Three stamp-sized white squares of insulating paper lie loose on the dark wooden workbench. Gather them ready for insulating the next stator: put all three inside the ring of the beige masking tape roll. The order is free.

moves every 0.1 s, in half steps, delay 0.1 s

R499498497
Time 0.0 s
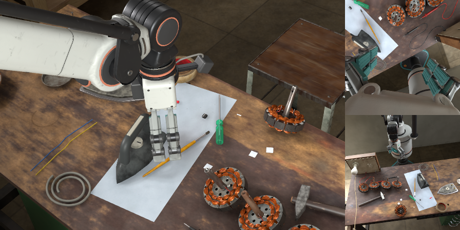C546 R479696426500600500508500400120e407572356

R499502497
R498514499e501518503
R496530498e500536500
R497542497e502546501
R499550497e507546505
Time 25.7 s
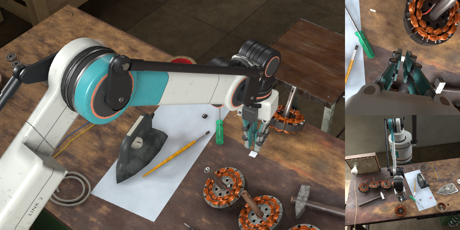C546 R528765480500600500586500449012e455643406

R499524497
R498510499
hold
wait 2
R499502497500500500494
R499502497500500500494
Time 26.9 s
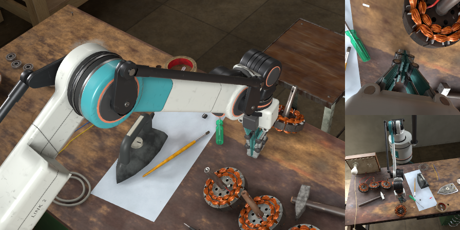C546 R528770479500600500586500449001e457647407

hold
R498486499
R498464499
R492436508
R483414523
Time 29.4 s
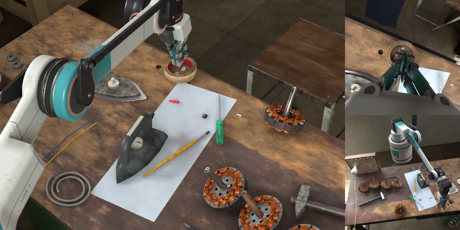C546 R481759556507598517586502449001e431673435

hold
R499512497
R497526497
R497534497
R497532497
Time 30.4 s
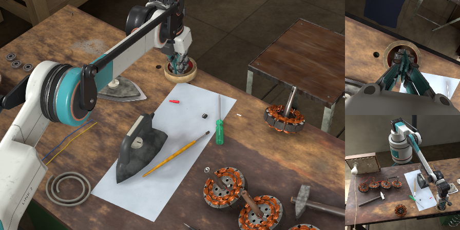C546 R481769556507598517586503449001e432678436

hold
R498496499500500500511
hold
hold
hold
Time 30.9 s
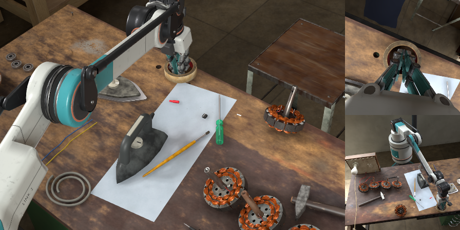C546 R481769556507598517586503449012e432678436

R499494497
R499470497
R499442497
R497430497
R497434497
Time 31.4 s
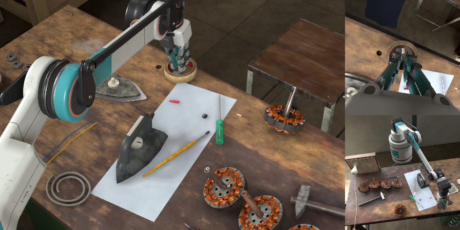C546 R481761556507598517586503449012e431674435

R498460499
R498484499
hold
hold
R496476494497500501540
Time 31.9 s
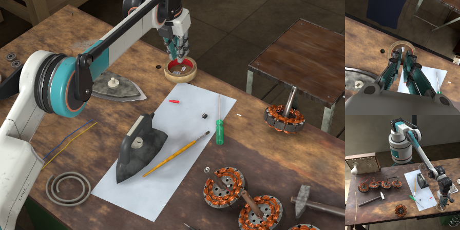C546 R481755556507598517586503449012e431670434

R492456488495500502540
R484446476489500504540
R476448461483500508540
R469454451481500509526
R468462449482500507500
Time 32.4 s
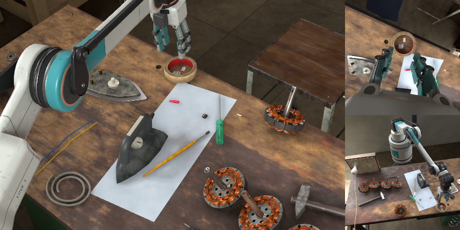C546 R477744550502600507586502449058e430665433

R474472456488500503500
R480480465
R489486480
hold
hold
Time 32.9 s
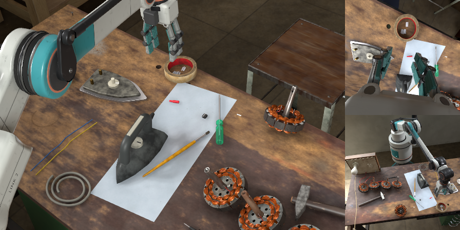C546 R472738541500600500586500448060e428653429

hold
R497496497
hold
hold
hold
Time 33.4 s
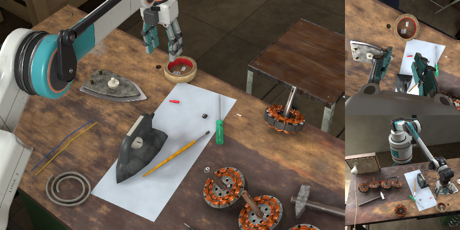C546 R472738541500600500586500449060e428654429

hold
hold
hold
hold
hold
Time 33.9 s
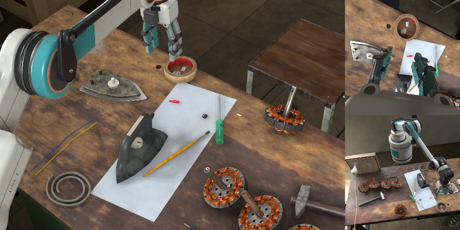C546 R472738541500600500586500449060e428654429

hold
hold
hold
hold
hold
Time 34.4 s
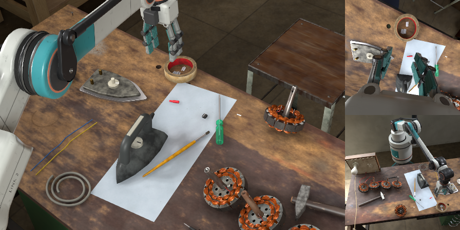C546 R472738541500600500586500449060e428654429

done
